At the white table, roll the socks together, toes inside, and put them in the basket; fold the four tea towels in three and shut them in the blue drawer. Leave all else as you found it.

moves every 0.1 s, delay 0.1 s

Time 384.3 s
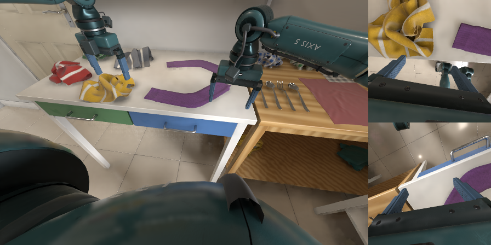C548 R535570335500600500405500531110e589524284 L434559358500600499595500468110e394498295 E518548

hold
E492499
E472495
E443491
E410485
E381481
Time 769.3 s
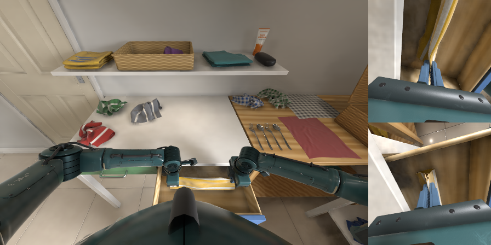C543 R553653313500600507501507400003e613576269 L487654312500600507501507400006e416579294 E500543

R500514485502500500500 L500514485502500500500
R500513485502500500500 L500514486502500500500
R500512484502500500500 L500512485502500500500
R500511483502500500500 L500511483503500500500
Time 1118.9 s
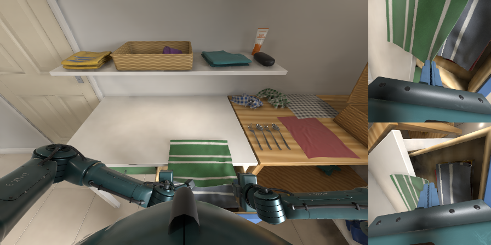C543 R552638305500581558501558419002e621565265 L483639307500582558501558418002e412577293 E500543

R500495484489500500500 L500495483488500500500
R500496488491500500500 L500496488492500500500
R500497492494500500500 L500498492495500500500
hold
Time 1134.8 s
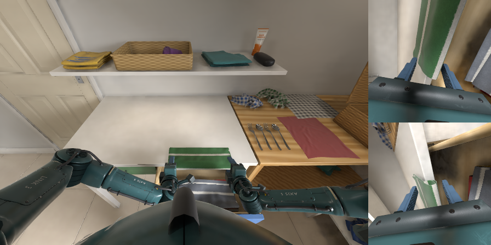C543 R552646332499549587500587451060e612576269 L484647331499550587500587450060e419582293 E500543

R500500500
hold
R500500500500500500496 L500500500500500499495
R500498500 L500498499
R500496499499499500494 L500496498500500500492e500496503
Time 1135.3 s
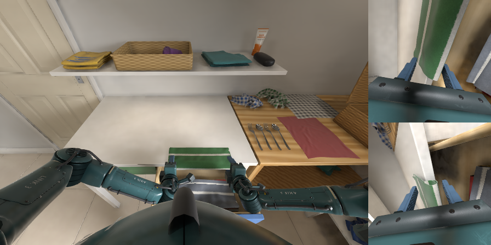C543 R552646332499549587500587451057e612576269 L484647332499550587501587450059e419582293 E500543

R500495498 L500496497500500500500
R500495497500500500495 L501496496500500500495
R500496496500500500500 L500496496
R500496496500500500492 L499496496500500500492
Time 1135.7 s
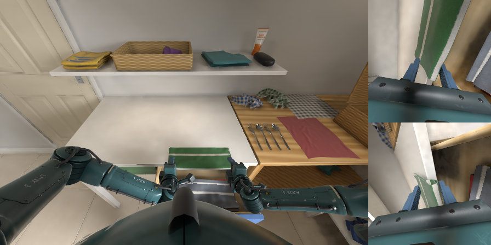C543 R552644331499550587501587450046e613575269 L485645330499550586501586450046e419581294 E500543

R500496496 L500496496
R500496496500500500490 L500496496500500500490
R500496496e502496501 L500496496
R501497496500500500485 L500496497500500500485
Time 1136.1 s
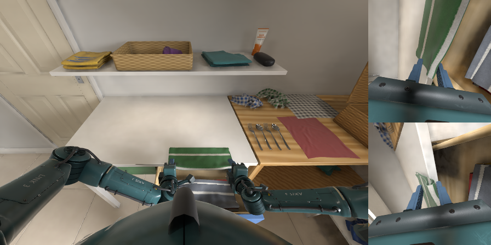C543 R552642330499550587501587450029e614574268 L484643329499550586501586450029e419581294 E500543

R500498497 L501498497
R500500497500500500491 L500500498500500500481
R500502498500500500493 L500503498
R500504498500500500493 L500504498
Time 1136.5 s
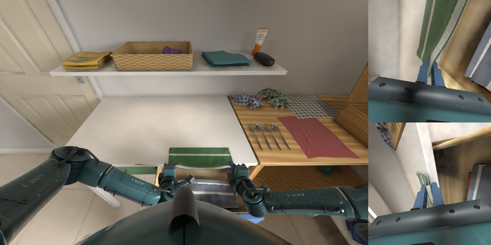C543 R552641328499550587501587450013e615573268 L484642328499550586501586450007e418581294 E500543

R499503499500500500494
R500501500500500500494
R500500500500500500494 L500501499
hold
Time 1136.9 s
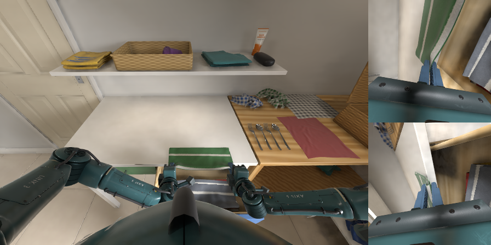C543 R552643328499550586501586450011e614574268 L484643327499550586501586450005e418581293 E500543

R500500500
L500500500
R500500500500500500510
R500500501
R500501502500500500515
R500501503
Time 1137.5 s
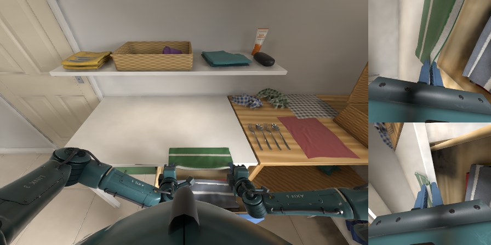C543 R552643328499550586501586450011e615574268 L484643327499550586501586450005e419581293 E500543

R500501502500500500529
R500501502
R500502502500500500528
R498503504
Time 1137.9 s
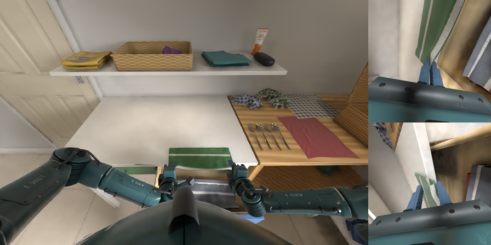C543 R552643329499550586501586450037e614574268 L484643327499550586501586450005e419581293 E500543

R494505506500500500518
R492506506
R491505505
R490503503
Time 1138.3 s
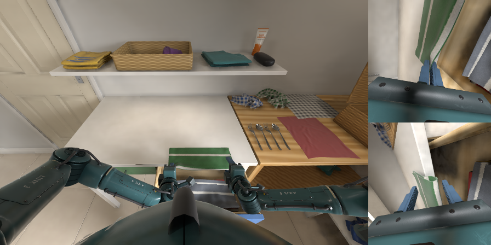C543 R549645331499550586501586450060e612576270 L484643327499550586501586450005e419581293 E500543

R488502502
R487501501
R486500500
R487500500
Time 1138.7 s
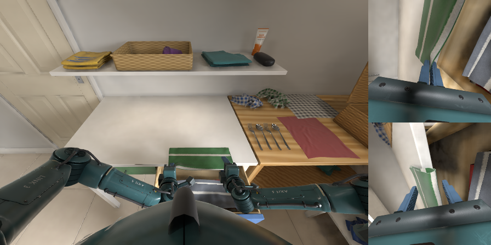C543 R544646332499550586501586450060e609578272 L484643327499550586501586450005e419581293 E500543

R488500501
R493500501e494502506
hold
R500500500
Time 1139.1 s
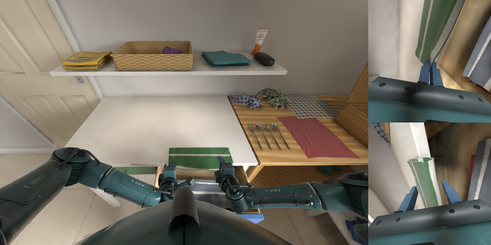C543 R540646332499550586501586450060e606580274 L485643327499550586501586450005e419581293 E500543

hold
R500500500500500500495
R500498499
R500496498501501500492
R501495497
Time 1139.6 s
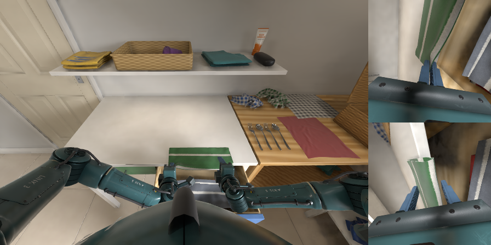C543 R540645332499550586501586450055e605580275 L484643327499550586501586450005e418581293 E500543

R500496496500500500492
R500497496
R500497495500500500489
R500497494
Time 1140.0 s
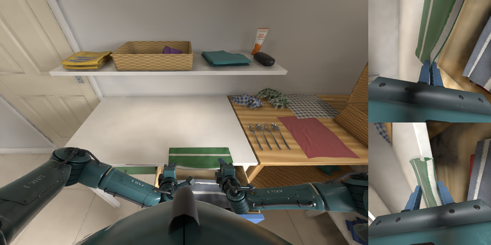C543 R540644330499550587501587450040e606580274 L484643327499550586501586450005e418581293 E500543

R500497494500500500484
R500498496
R500499497500500500480
R500501497
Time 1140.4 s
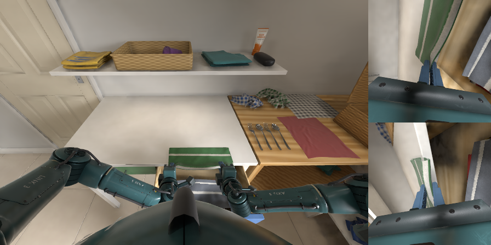C543 R540642328499550587500587450015e607580273 L484643327499550586501586450005e418581293 E500543

R500502497
hold
hold
hold
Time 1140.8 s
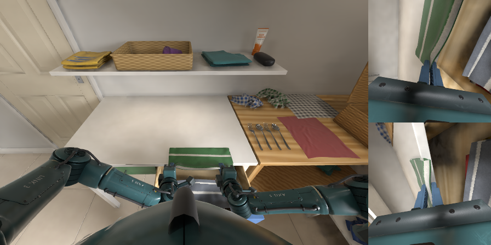C543 R540643327499550587500587450011e607580273 L484643327499550586501586450005e418581293 E500543

R500500501500500500510
R499500501500500500518
R499500502
R500500501500500500516
R500502501
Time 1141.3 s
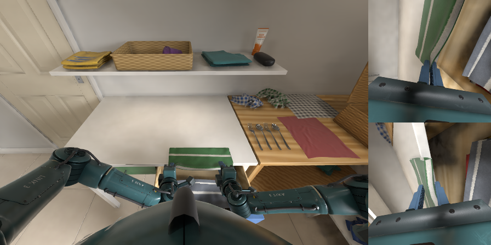C543 R540643328499550587500587450029e607580273 L484643327499550586501586450005e418581293 E500543

R500505500500500500510
R500506500
R500506500
hold
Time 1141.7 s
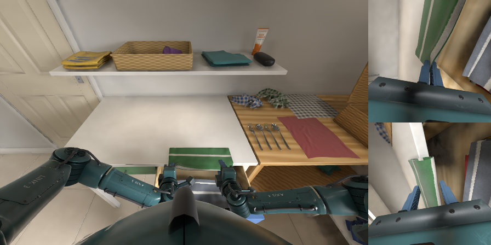C543 R540645328499550587500587450048e606581273 L484643327499550586501586450005e418581293 E500543

hold
hold
hold
R500502500
R500503500
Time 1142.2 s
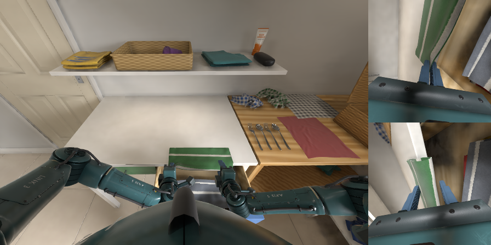C543 R540645328499550587500587450048e606581273 L484643327499550586501586450005e418581293 E500543

R500504500
R501504500
R500504499
R500504499
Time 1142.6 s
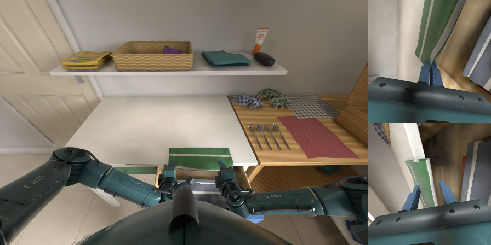C543 R540647328499550587500587450048e606582273 L484643327499550586501586450005e418581293 E500543

R500504500499500500500
R500504500
hold
hold
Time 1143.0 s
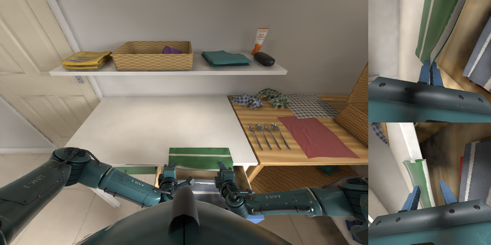C543 R540649328499550586500586450048e605582273 L484643327499550586501586450005e418581293 E500543

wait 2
R501500501500499500493
R501499501500499500487
R500498502
R500500501499500500492
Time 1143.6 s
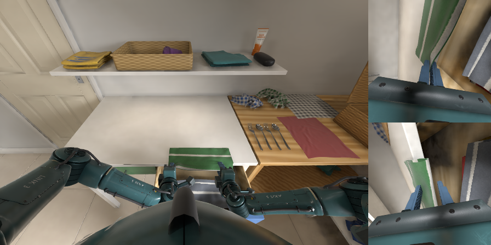C543 R540648328499550587501587450035e606582273 L485643327499550586501586450005e419581293 E500543

R500498503500500500500
R501498503500500500492
R501497503
R500498503500500500496
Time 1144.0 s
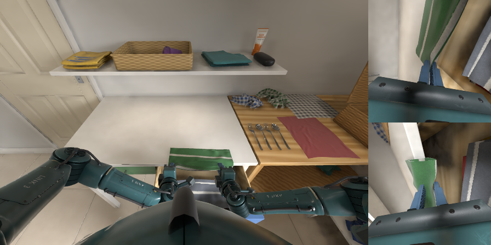C543 R540647329498550587501587450022e606582273 L484643327499550586501586450005e419581293 E500543

R500497503
R500497503500500500494e499496504
R500497503
R500497502500500500496
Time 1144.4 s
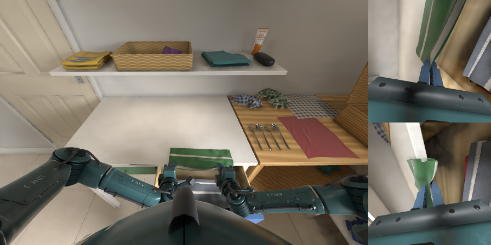C543 R540646329498550587501587450013e606581273 L484643327499550586501586450005e418582293 E500543

R500497501
R500497500500500500497
R500497499
R500497500
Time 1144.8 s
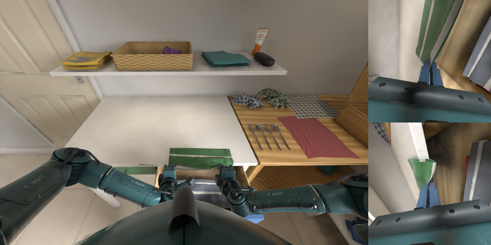C543 R540645329498550586501586450004e606580274 L484644327499550586501586450005e419581293 E500543

R500497499
R500497499
R500497499
R500498499
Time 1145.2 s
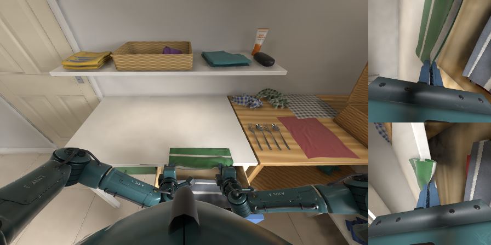C543 R540644329498550587501587450004e607580273 L484644327499550586501586450005e419581293 E500543

R500499499
R500500499
hold
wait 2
R500498499498500500500 L500498500499500500500
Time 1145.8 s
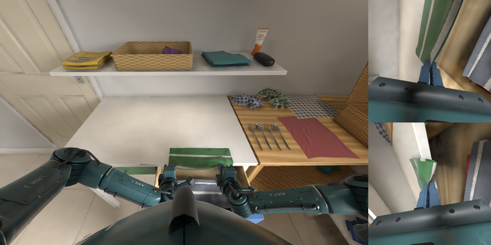C543 R540643328498550587501587450004e607580273 L484644327499550586501586450005e419581293 E500543

R500494498496501500500 L500495499497500500500
R501489496493501500500 L500490498493500500500
R501485495490501499500 L499486497490500500500
R501481495488500499500 L499483498488500500500
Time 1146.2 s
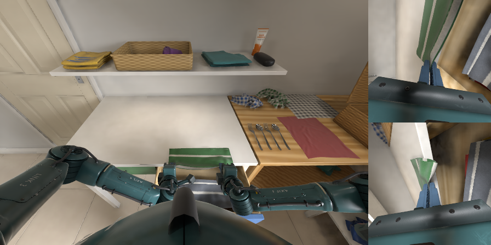C543 R541640327499556583500583444004e608578273 L485641326499556583501583444005e417580294 E500543

R500479497486500500500 L500482498487500500500
R500479498485500500500 L500481498486500500500e493481508
R500479498485500500500 L500481498485500500500e493480508
R500479498486500500500 L500481498485500500500e494480507
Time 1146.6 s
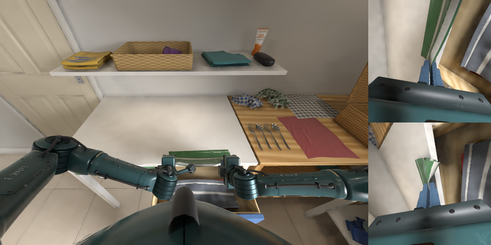C543 R541631325499572570501570428004e612570275 L484633325500571570501570429005e413573296 E500543

R500480497485501500500 L500481497485499500500e494483505
R500483496485501500500 L500484495485500500500e495485504
R500487494485500500500 L500489493485500500500
R500490493485500500500 L500490492485500500500
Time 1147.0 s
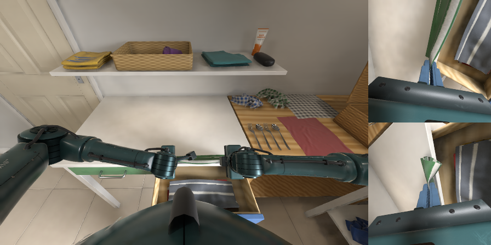C543 R541624324500585553501553415004e613562279 L484626324499585553501553415005e411565299 E500543

R500490492484500500500 L501490492485500500500
R499490492484500500500e498485509 L500490492485500500500
R500491493485500500500e497487508 L500492492484500499500
R500495494485500500500 L500495493484500499500
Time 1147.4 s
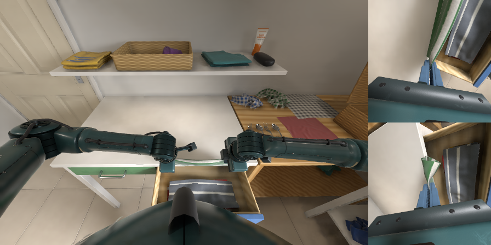C543 R541619321500594533501533406004e613557282 L484622320499594534501534406005e409562300 E500543

R500500494485500500500 L501500494485500500500
R500508497486500500500 L501509496486500500500
R500515499487500500500 L500516499487499500500
R500515500490501500500 L500515500491499500500
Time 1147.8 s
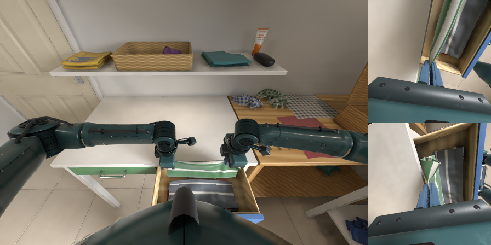C543 R541621319500599513501513401004e611555284 L484624318500599513501513401005e410561300 E500543

R500510500494500500500 L500510500494500500500
R500505499
hold
hold
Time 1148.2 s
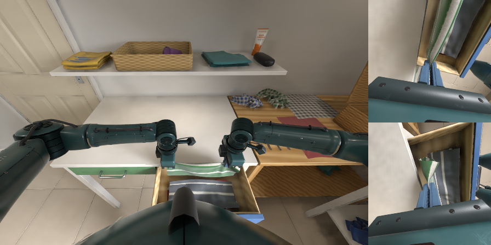C543 R541625319500600505501505400004e609557286 L484627318500600505501505400005e411563300 E500543

hold
hold
hold
hold
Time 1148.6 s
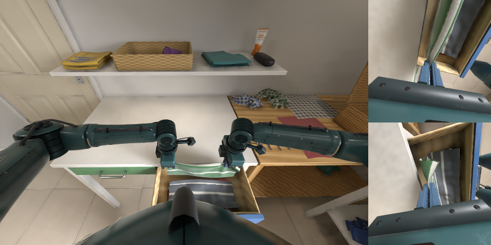C543 R541625319500600505501505400004e609557286 L484627318500600506501506400005e411563300 E500543

hold
hold
hold
hold
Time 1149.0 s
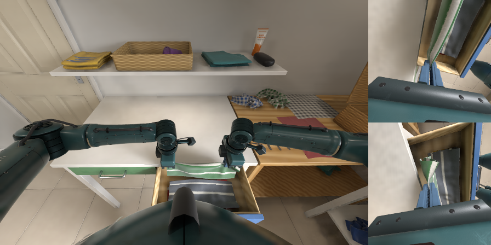C543 R541625319500600505501505400004e609557286 L484627318500600506501506400005e411563300 E500543

hold
hold
R500501502 L500502501
R501504503501500500500 L500504503501500500500
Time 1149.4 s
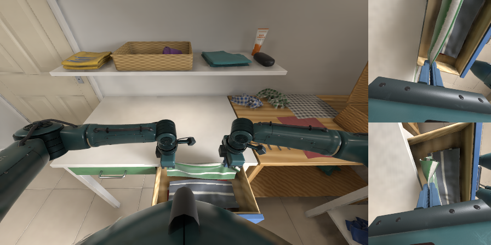C543 R541625319500600505501505400004e609557286 L484627318500600506501506400005e411563300 E500543

R501508506503500500500 L500508505503500500500
R501511509504501500500 L500511507504500500500
R500512511505501500500 L500513508504500500500
R501513510505500500500 L500513508504500500500
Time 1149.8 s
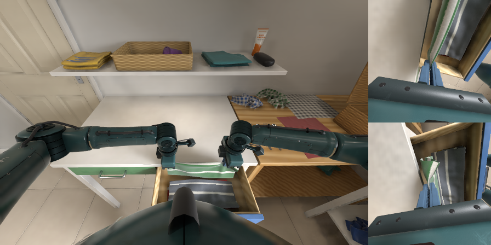C543 R541628322500600510500510400004e608558286 L484631321500600510501510401005e411564300 E500543

R501513503505500500500 L500513503505500500500
R501512495505500500500 L500512497505500500500
R500511490505500500500 L500511492505500500500
R500511488505500500500 L500511490504500500500
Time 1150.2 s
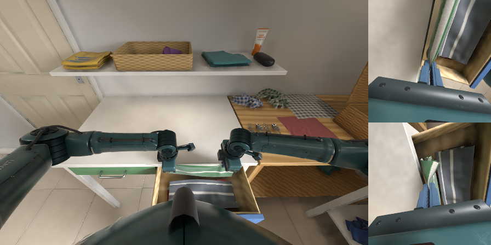C543 R541633322500599517500517401004e608561285 L484636321500599517501517401005e412567299 E500543

R500509487504500500500 L500510488504500500500
R500508485503500500500 L500508487503500500500
R500507485 L500507486502500500500
R500507484501500500500 L500507486501500500500
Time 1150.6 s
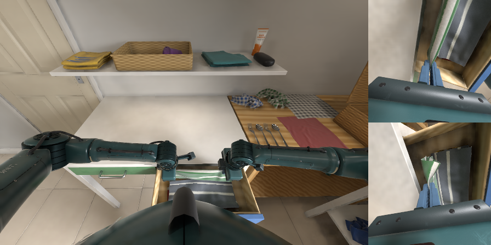C543 R541637316500598522500522402004e610563282 L485640316500598522501522402005e411570297 E500543

R500506484502500500500 L500507486501500500500
R500506484 L500506485502500500500
R500507484502500500500 L500506486502500500500e501503499
R500507484 L500506486502500500500
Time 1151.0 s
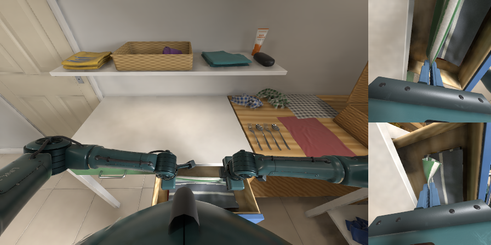C543 R541640310500597524500524403004e611566279 L485642310500597524501524403005e411573295 E500543

R500507484501500500500e502503496 L500507486
R500506485e501502497 L500507485
R500507484 L500507485
R500508484 L501507486
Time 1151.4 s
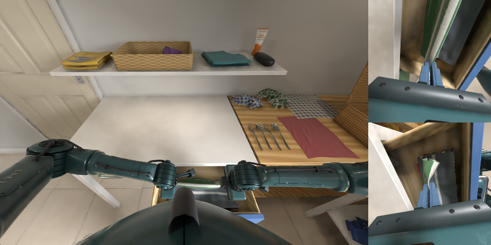C543 R541643303500597526500526403004e612567277 L485645304500597526501526403005e411574294 E500543

R501508485 L501507486
R501507486 L500507487
R500505489 L500505490
R500503493 L500503493
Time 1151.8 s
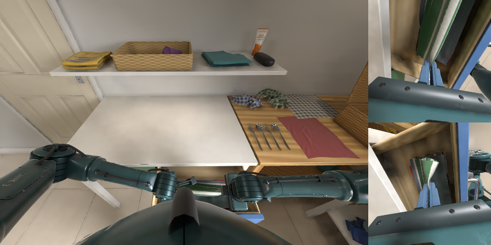C543 R541646297500597526500526403004e613569275 L485648298500597526501526403005e411577293 E500543

R500502497
L500501499
hold
hold
hold
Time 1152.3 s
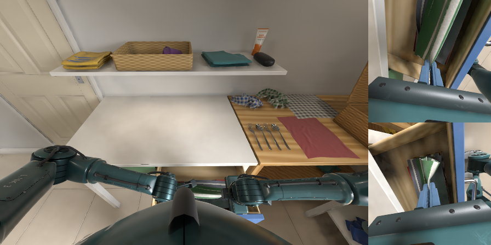C543 R541647296500597525500525403004e613570274 L485649297500597526501526403005e411578292 E500543

R500498502 L500499502
R500497505 L500497504
R500495509500499500500 L500495508
R499493512499499500500 L500493511499500501500
R499491514 L500492513
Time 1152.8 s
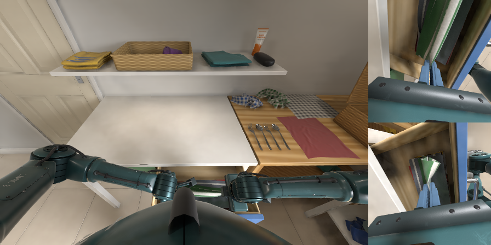C543 R541645298500597525501525403004e613569275 L485648299500597525501525403005e411577293 E500543

R499491515498500500500 L500491513498500500500
R500491515 L500491513
R500491515498500500500 L500491513498500500500
R500491514498499500500 L500491512498500500500
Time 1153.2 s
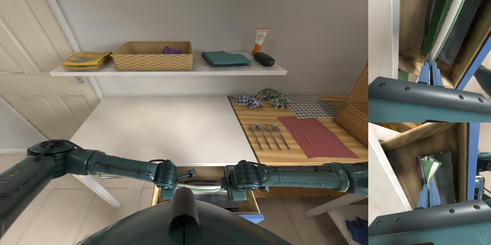C543 R541642304500597523501523403004e612567277 L485644304500597523501523403005e411574295 E500543

R500491515498500500500 L500490512497500500500
R499490515497500500500 L500491511497500500500
R499490514497500500500 L500491511497500500500
R500490514497500500500 L500491511497500500500
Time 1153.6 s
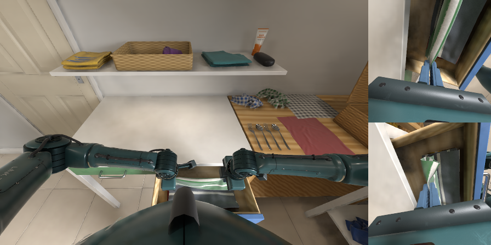C543 R541638310500598520501520402004e611564280 L485640309500598520501520402005e411571296 E500543

R500490514497500500500 L500490510497500500500
R500488511497500500500 L500488509497500500500
R500486508497500500500e498490507 L500486506497500500500
R500485506497500500500 L500484505497500500500
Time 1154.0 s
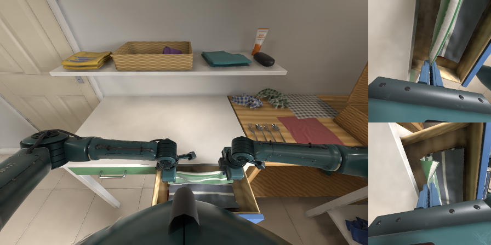C543 R541633315500599515502515401004e610562282 L485636313500599515501515401005e411568297 E500543

R500486506497500500500 L500485504497500500500
R500489505498500500500 L500489503497500500500e500492503
R500493503498500500500 L500494502e500492503
L500497501e500495502
